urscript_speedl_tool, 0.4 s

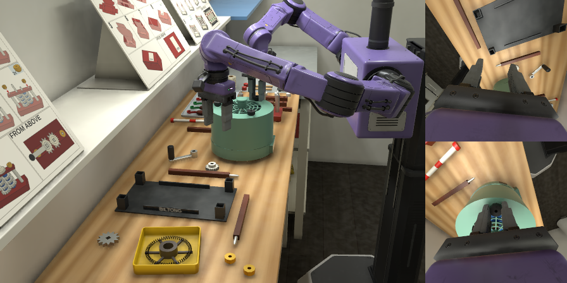R 139 525 1538, 0 100 0, 87 1 -50, 26. L -2 472 1168, 0 100 0, -75 0 66, 55. Base. Camera 704, -1 41 91, 100 3 0

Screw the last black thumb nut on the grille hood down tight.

speedl(in_tool([-0.001, 0.000, 0.001, 0.00, 0.00, 0.01]), a=5) # right
rq_move(148) # right
speedl(in_tool([0.000, 0.000, 0.000, 0.00, 0.00, 0.00]), a=5) # left
rq_move(106) # left
set_base([0.000, 0.000, 0.000])
